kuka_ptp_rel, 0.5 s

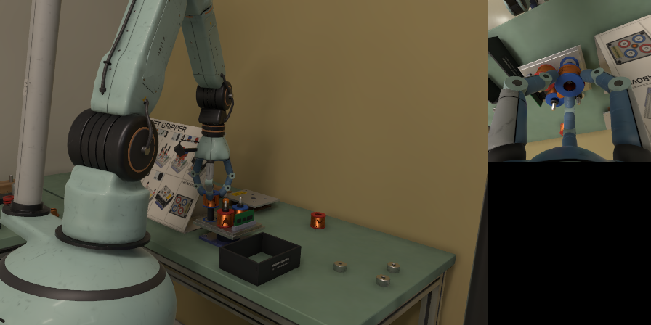R joints -20 13 126 -5 33 -16, 336 131 129, -1 0 -100, 76 65 -1, 38, tips 0 -27 146, 23 13 147, -24 14 146. Torso joints 268. Base. Camera -478 -728 472, 72 66 -22, 68 -73 5

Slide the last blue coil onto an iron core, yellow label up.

PTP_REL {A1 0.30, A2 3.37, A3 0.82, A4 -0.59, A5 -4.19, A6 0.42}
GRIP(23.2)
